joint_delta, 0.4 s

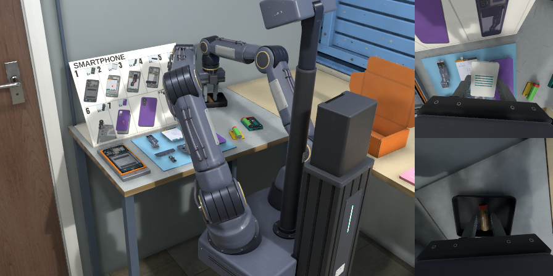R joints -8 42 -15 53 -10 85 25, 597 -271 26, 0 0 -100, -45 -89 0, 31. L joints -32 35 8 72 -20 87 18, 457 -11 82, 0 0 -100, -41 -91 0, 57. Torso joints 278. Base. Camera -664 972 808, 63 -61 -48, -69 -72 1

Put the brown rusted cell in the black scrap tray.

R498498500498500505500503 L500500500500500500500490 B500500500
